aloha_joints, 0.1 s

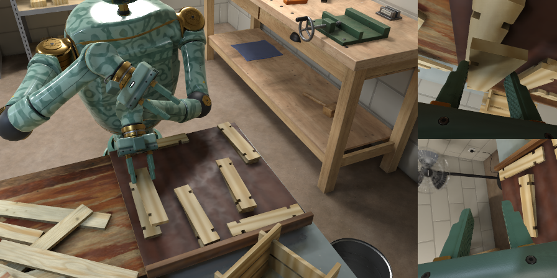R joints 92 40 -52 117 90 -86 -61, 563 -103 323, 65 55 -52, -6 -64 -76, 36. L joints 60 -14 -66 90 41 -116 103, 508 -179 79, 68 -18 -71, 17 98 -9, 45. Torso joints 228. Base. Camera 1300 -458 856, -67 42 -61, 54 84 0
[1.052, -0.244, -1.158, 1.578, 0.716, -2.024, 1.802, 0.41, 1.607, 0.700, -0.905, 2.041, 1.579, -1.500, -1.058, 0.33, 0.228, 0.000, 0.000, 0.000]

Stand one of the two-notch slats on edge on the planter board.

[1.056, -0.091, -1.018, 1.762, 0.839, -1.926, 1.736, 0.32, 1.487, 0.745, -0.918, 2.047, 1.400, -1.456, -1.045, 0.33, 0.228, 0.000, 0.000, 0.000]
